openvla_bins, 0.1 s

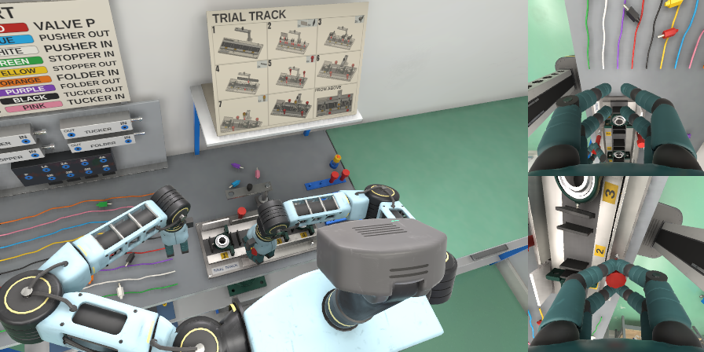R -24 223 1073, -22 55 80, 54 76 -37, 0, tips 19 -4 129, 19 5 130, -19 5 129, -19 -5 129. L -239 178 986, -15 52 84, -29 -84 46, 11, tips 19 14 131, 19 -14 131, -19 -14 131, -19 14 131. Base. Camera 1107, 15 -52 -84

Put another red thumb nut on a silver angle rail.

128 128 128 128 128 128 0 128 128 128 128 128 128 128 128 128 128 128 128 128 128 128 128 128 128 26 128 128 128 128 128 128 128 128 128 128 128 128 128 128 128
